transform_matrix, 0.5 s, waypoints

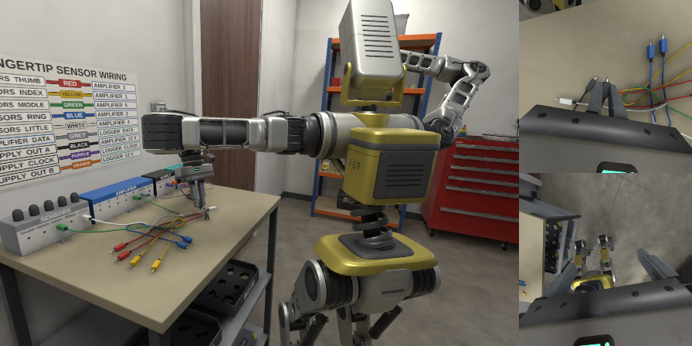R 290 -180 351, 0 0 -100, 0 -100 0, 110. L 201 450 67, -27 -15 -95, -48 88 0, 12. Base. Camera -596 425 388, 94 -20 -27, -20 -98 4
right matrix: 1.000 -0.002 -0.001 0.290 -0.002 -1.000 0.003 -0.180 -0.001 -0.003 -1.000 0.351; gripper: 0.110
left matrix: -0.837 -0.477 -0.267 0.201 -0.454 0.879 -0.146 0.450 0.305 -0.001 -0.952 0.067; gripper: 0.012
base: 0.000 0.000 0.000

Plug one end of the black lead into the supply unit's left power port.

right matrix: 1.000 -0.001 -0.001 0.290 -0.001 -1.000 0.002 -0.181 -0.001 -0.002 -1.000 0.352
left matrix: -0.370 -0.921 -0.124 0.235 -0.875 0.390 -0.288 0.463 0.313 0.002 -0.950 0.107; gripper: 0.000
